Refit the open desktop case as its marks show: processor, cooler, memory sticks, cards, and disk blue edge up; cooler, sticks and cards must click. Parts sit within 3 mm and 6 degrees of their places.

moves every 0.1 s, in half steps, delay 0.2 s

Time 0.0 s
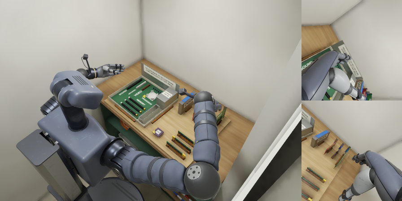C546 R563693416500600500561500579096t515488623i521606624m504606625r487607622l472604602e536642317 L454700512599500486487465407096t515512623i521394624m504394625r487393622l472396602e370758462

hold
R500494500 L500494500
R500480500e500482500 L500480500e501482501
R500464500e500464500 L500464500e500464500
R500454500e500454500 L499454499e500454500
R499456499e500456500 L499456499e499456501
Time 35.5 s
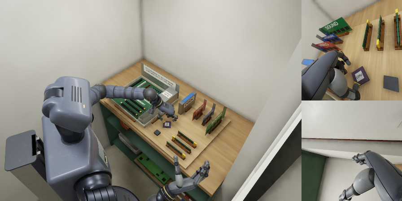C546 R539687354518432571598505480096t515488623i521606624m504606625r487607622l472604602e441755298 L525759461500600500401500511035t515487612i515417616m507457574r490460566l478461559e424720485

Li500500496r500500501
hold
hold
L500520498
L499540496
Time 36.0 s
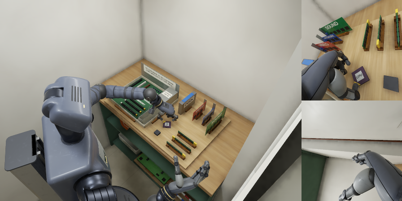C546 R539687354518432571598505480096t515488623i521606624m504606625r487607622l472604602e441755298 L525759461500600500401500511036t515488612i515418613m506457574r490460567l479461559e424720485

L499544498502500500500
L498536500
L499530498
L499524498
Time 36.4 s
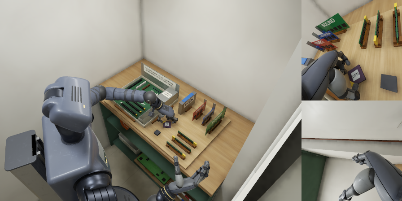C546 R539687354518432571598505480096t515488623i521606624m504606625r487607622l472604602e441755298 L525766461500600500401500511036t515488612i515418613m506457574r490460566l479461559e423723484

L500514500
hold
hold
hold
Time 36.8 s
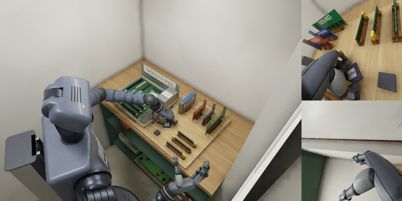C546 R538687354518431571598505480096t515488623i521606624m504606625r487607622l472604602e441755298 L524769461500600501401500511036t515488611i515418612m506457574r490460567l479461559e423724483

L500510500
L500512500t499500501
Li500501501
hold
L500514502t500499501
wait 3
Lt501494495i501505495
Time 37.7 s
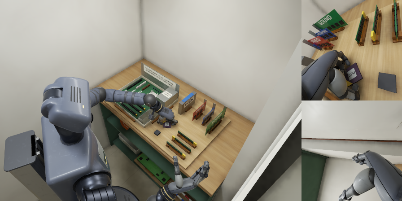C546 R538687354518431571598505480096t515488623i521606624m504606625r487607622l472604602e441755298 L525769460500600501401500511036t515489612i515418613m506457574r490460567l479461559e423724483

hold
hold
L500508500t501497499i501504499
L498508500t500499500i500501500m501500499r500500499
L498510500t500497500i500503500m501500497r500500497l500500498
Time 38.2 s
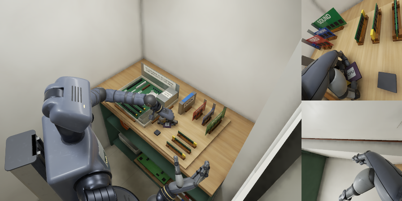C546 R539687354518432571598505480096t515488623i521606624m504606625r487607622l472604602e441755298 L525770461500600501401500511029t516483607i516423607m506457574r490460567l479461559e423724483

Lt500496500i500504500
L500512500t501495499i501506499m500500497r500500497l501500497
L500514500m500500497r500500497
Lt501495499m500500497r500500497l501499497
hold
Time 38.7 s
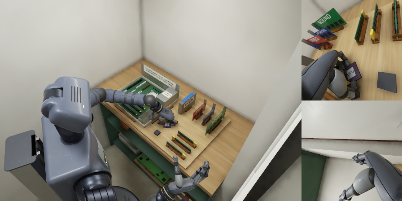C546 R538687354518432571598505480096t515488623i521606624m504606625r487607622l472604602e441755298 L525770461501600501401501511027t516482606i516423607m507456570r490460562l479461556e423724483

Lm500500497r500500497l500500498
Lm500500497l500500498
hold
Lm500500497r500499497l500499498
L502500500
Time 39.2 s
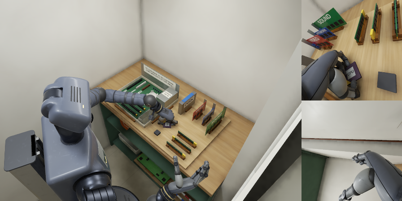C546 R538687354518432571598505480096t515488623i521606624m504606625r487607622l472604602e441755298 L525770461501600501401501511027t516482606i516423607m507456566r490460559l479460553e423724483

L500498500
L498488500m500499499r500499499l500499499
L498472500
L500460500
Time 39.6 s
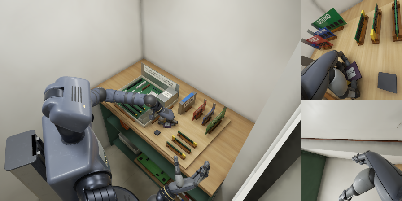C546 R539687354518432571598505480096t515488623i521606624m504606625r487607622l472604602e442755298 L525770461500600501401500511027t517482607i516423607m507456564r490459557l479459552e423724483

L500456500r499498499
L500466500
L500482500
hold
